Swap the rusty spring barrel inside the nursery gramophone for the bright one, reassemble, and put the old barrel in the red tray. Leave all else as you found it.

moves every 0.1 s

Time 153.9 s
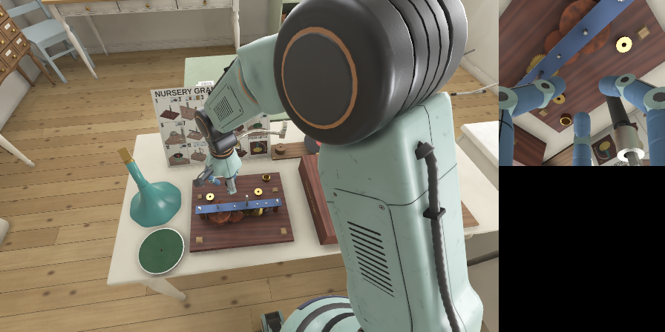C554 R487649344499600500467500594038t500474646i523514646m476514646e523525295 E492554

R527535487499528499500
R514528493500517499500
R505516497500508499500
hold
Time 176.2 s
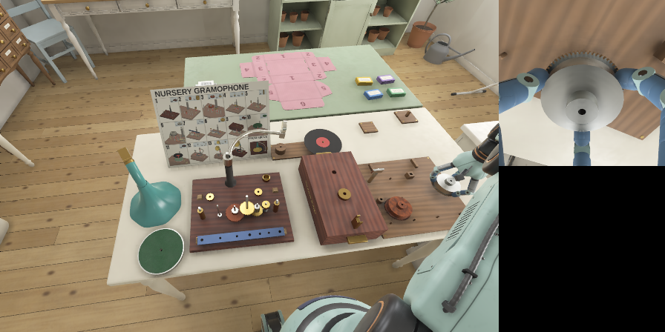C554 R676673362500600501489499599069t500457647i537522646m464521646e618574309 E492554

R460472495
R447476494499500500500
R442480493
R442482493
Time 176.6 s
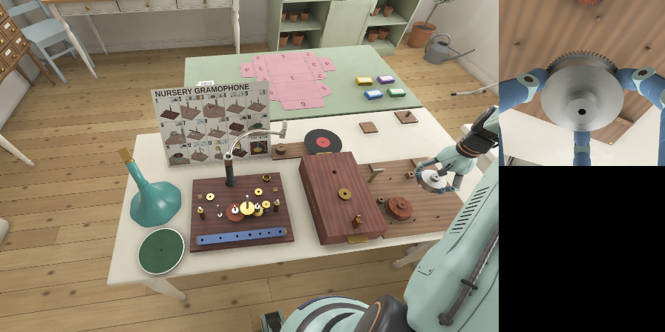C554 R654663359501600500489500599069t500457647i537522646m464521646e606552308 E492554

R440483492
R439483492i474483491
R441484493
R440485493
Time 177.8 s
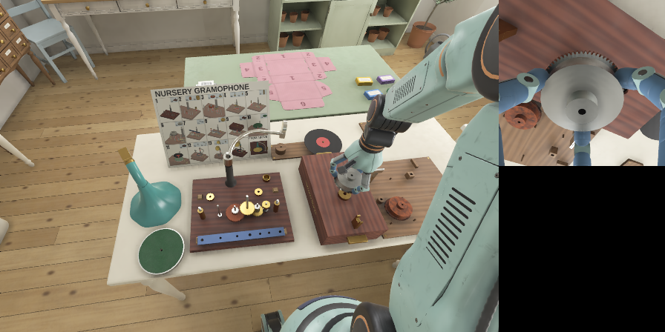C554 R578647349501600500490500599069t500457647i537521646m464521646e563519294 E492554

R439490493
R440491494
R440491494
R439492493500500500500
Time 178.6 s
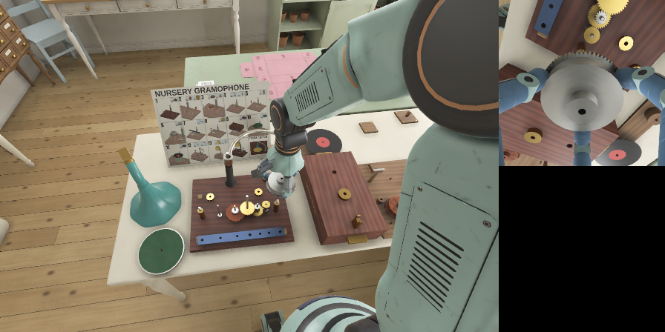C554 R522641341502600500490500599069t500457647i537521646m464521646e543515286 E492554

R439499494
R438501494
R437505494
R439509493
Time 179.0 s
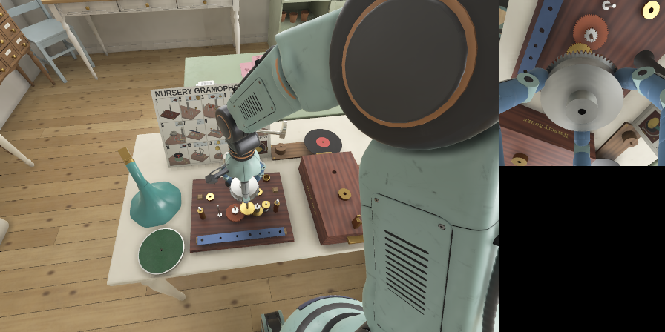C554 R495642338502600500490500599069t500457647i537521646m464521646e532518287 E492554

R444516494
R452523495
R467526497
R484523499
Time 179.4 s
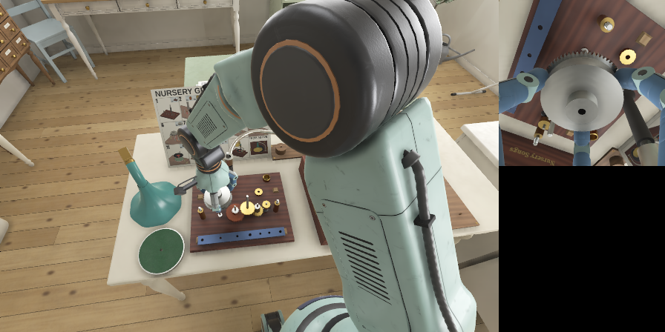C554 R478652336501600500490501599069t500457647i537521646m464521646e520525292 E492554

R494513500
hold
R500500501
hold
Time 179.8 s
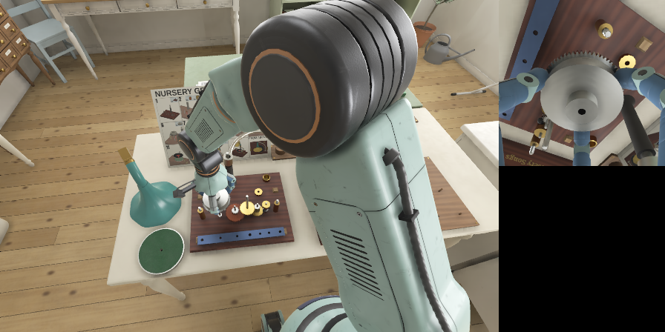C554 R477654336501600500490500599069t500457647i537521646m464521646e517527294 E492554

hold
hold
R500500500
R500502499
R500504499
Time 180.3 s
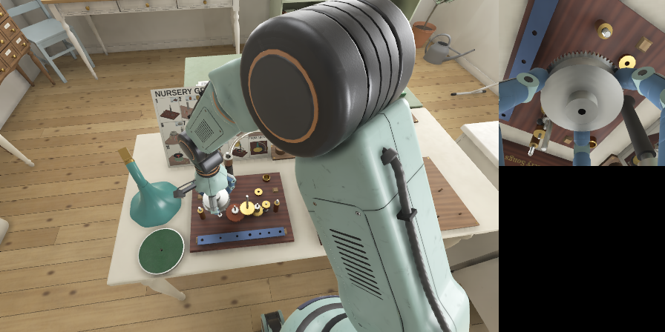C554 R477655336501600500490500599069t500457647i537521646m464521646e517528294 E492554

R500504499
R500505499500500501500i475483491
R500505499
R501504499
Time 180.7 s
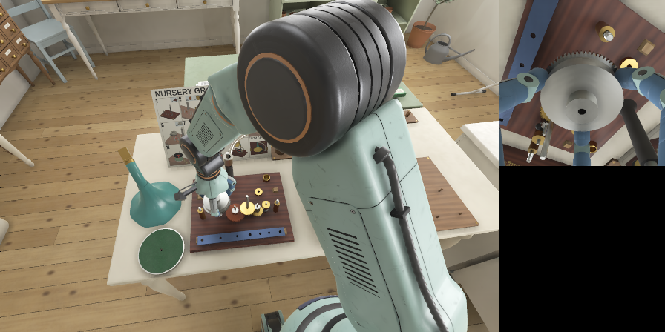C554 R477658335500600500490500599069t500457647i537521646m464521646e516529295 E492554

R501504500
R500504500
R500504500
R500503500
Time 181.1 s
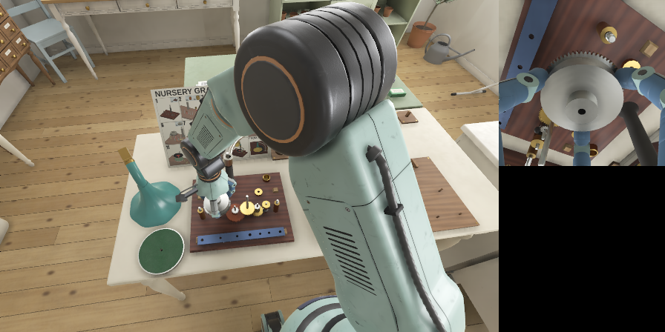C554 R477660335500600500490500599069t500457647i537521646m464521646e516530296 E492554

R500504500
R500504500
R500505500
R500505499
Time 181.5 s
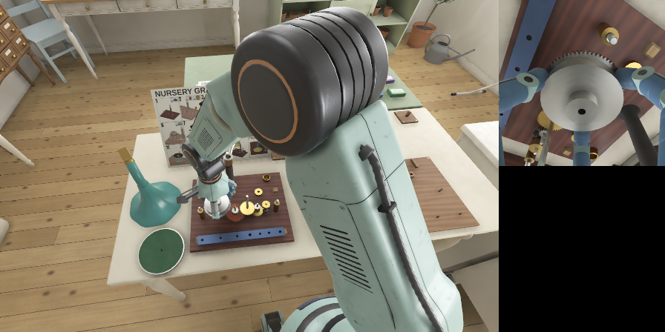C554 R477662335500600500490500599069t500457647i537521646m464521646e515531297 E492554

R500505499
R500504500
R500504500
R500504500
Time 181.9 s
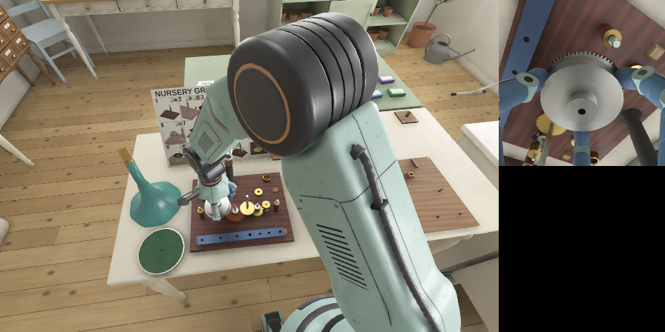C554 R477665335500600500490500599069t500457647i537521646m464521646e514533298 E492554

R500505500
R500505500
R500505500
R500505500
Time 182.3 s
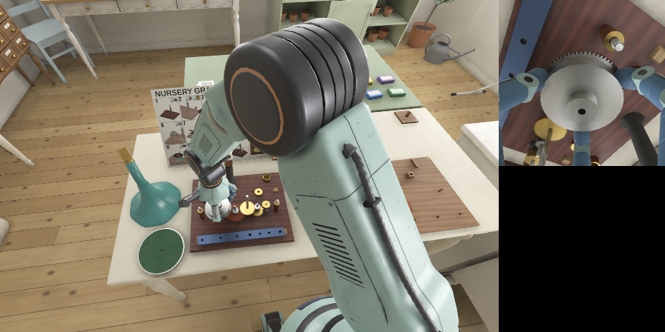C554 R477667335500600500490500599069t500457647i537521646m464521646e513534299 E492554

R500504500
R500504500
R500504500
R500505500
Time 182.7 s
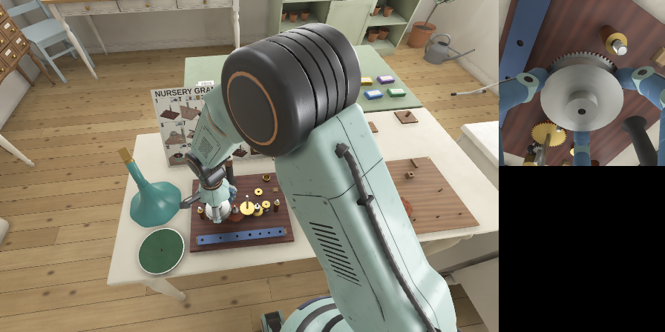C554 R477670335500600500490500599069t500457647i537521646m464521646e512536300 E492554

R500505499
R500505499
R500504500
R500504500
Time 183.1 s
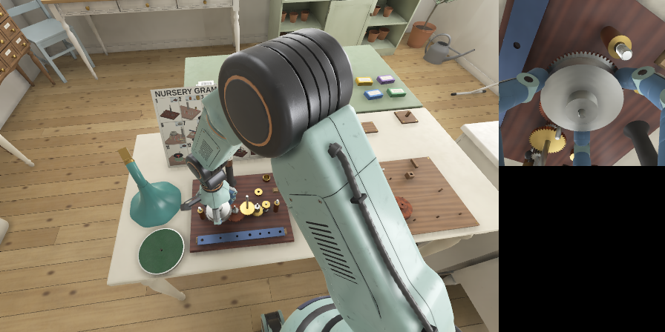C554 R477672335500600500490500599069t500457647i537521646m464521646e511537301 E492554

R500505500
R500505500
R500504500
R500503500
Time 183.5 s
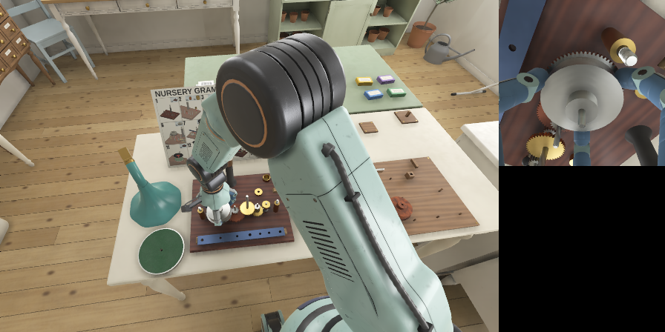C554 R477675335500600500490500599069t500457647i537521646m464521646e510539302 E492554

R500503500
R500504500
R500504500
R500502500
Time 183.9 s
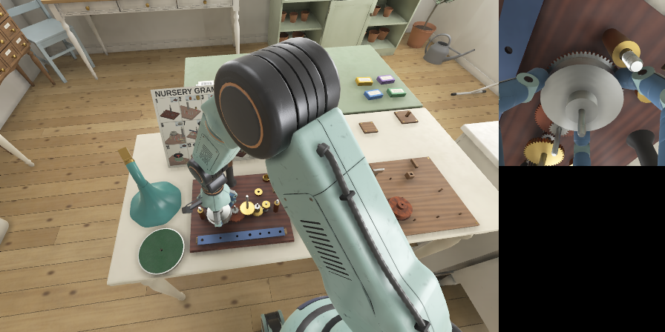C554 R477677335500600500490500599069t500457647i537521646m464521646e510540303 E492554

R500499500
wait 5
Rt500519495i479485493m522485493
R500500500t500508498i491493498m509493498
Rt500499500i501500500m499500500
R500498499t500498500i502502500m498502500
R500486499t500496500i504503500m496503500
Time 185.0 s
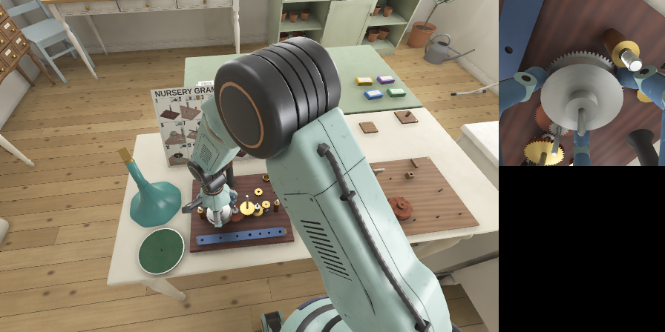C554 R477676335500600500490500599074t500455647i539522647m462522646e510540303 E492554

R500473500t500492500i507505500m492505500
R500468500t500493500
R500472500t500496500i504502500m495502500
R500484500m499500500
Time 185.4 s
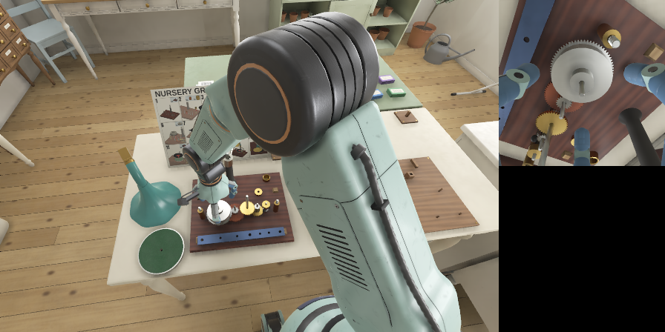C554 R477663335500600500490500599088t500448647i545526647m455526646e514532298 E492554

R500495500
hold
hold
R502487499t500512500i490494500m510494500
R505474496i489494500
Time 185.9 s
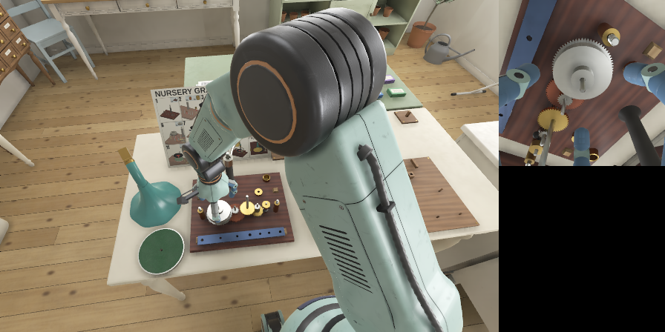C554 R477661335500600500490500599084t500450647i544525647m457525647e516530296 E492554

R515466488501499500500t500512500i489494500m510494500
R526468480t500512500i489494500m510494500
R534489474t500512500i489494500m510494500
R535516472t500511500i490494500m510494500
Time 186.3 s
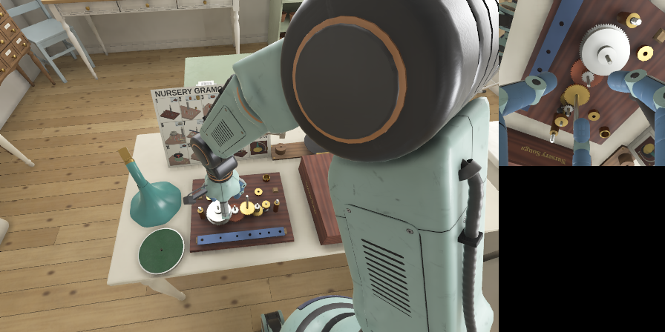C554 R487650328499600501489499599052t500467647i530517647m470517647e525520287 E492554

R526538479500500499500t500505499i493496498m507496498
R515546489t500503500i497498500m504498500
R507542494t500507498i492496497m508496497
R502529497t500514495i483491493m516491493
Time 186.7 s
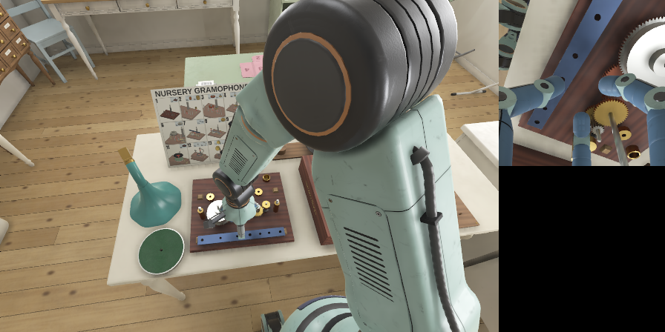C554 R496667321500600501489499599036t500474646i522513646m477513646e521526294 E492554

R501514499t500503499i496498499m503498499
Rt500494502i506503503m495503503
R500500500
hold
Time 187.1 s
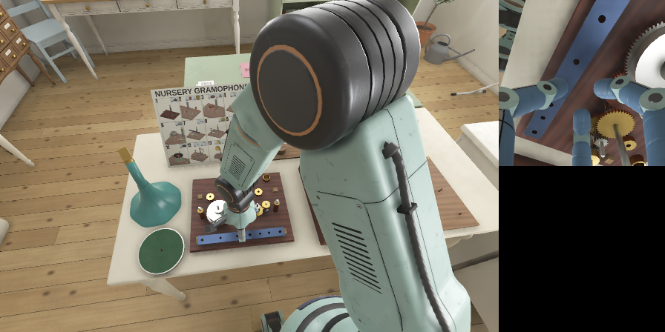C554 R496671321500600501489499599033t500475646i521512646m479512646e519528296 E492554

Rt500486501i494497501m506497501
Rt500485501i494497501m506497501
Rt500485500i494497501m506497501
Rt500488500i494496501m506497501
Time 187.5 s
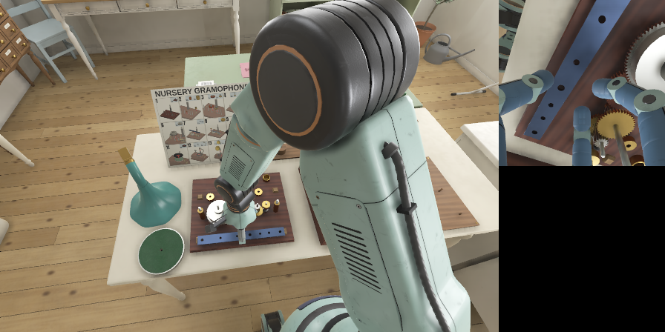C554 R496671321500600501489499599037t500460647i517510648m483510647e519528296 E492554

Ri493496500m506496500
Ri492495499m508495499
Ri492495497m509495497
Rm506496498
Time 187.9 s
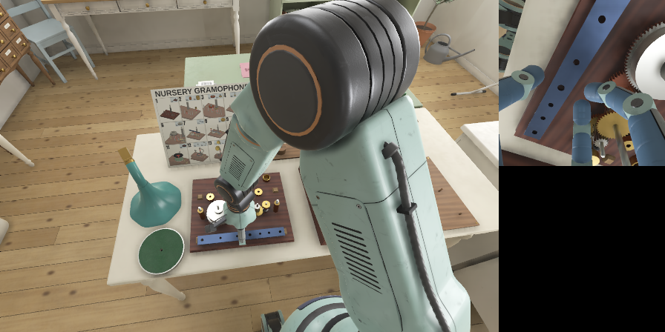C554 R496671321500600501489499599030t500452647i509505647m491505647e519528296 E492554

hold
hold
R500508502
R500516503
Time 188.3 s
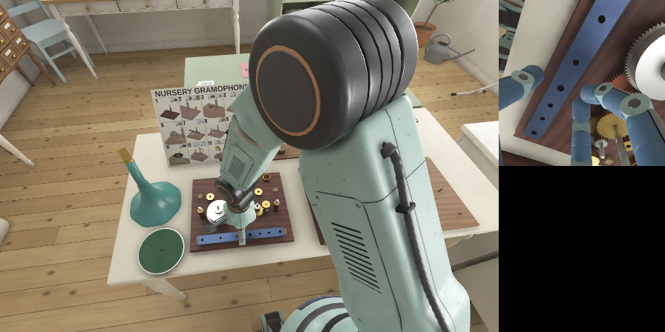C554 R495672321500600501489499599026t500452647i507503646m493503646e518529297 E492554

R500521502
R499522501
R500519499
R500512497
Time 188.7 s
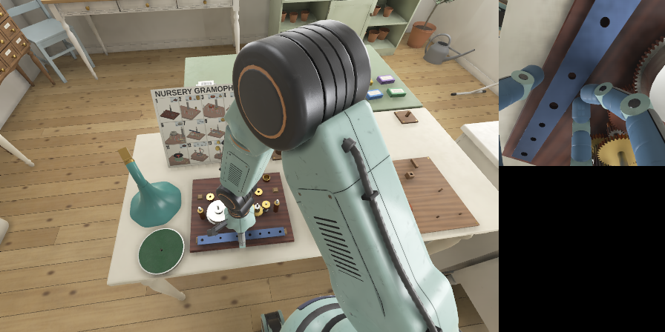C554 R496681322500600501489499599026t500452647i507503646m493503646e514536302 E492554

R500506497
hold
hold
hold
hold
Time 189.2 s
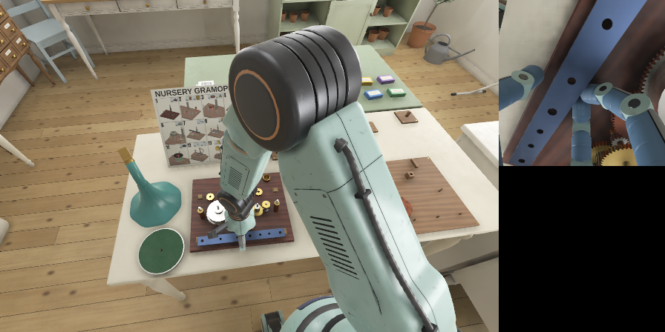C554 R495683321500600501489499599026t500452647i507503646m493503646e513537303 E492554

Rt500511500
hold
Rt500511500
Rt500511499
